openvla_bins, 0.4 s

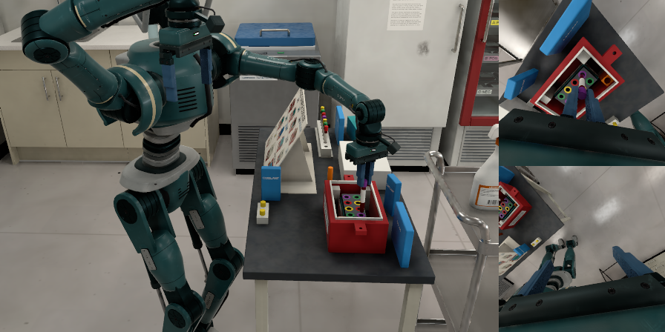R -120 -161 988, 2 89 46, -48 41 -77, 110. L 324 42 1386, 3 89 46, -90 22 -38, 15. Base. Camera 880, -2 -89 -46

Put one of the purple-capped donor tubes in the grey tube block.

128 128 128 128 128 128 255 128 138 133 129 125 129 21 128 128 128
